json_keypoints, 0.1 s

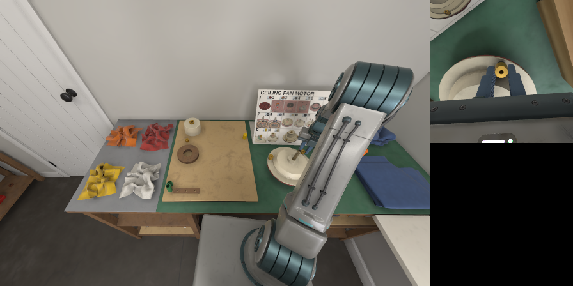R 520 -232 91, 0 -1 -100, -37 -93 1, 20. Base. Camera 0 158 717, 64 7 -77, 10 -99 0
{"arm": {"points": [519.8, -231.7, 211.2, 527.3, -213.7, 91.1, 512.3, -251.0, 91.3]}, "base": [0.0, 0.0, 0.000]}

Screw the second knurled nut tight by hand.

{"arm": {"points": [520.0, -230.7, 211.2, 526.7, -224.1, 91.1, 512.9, -238.6, 91.2]}}
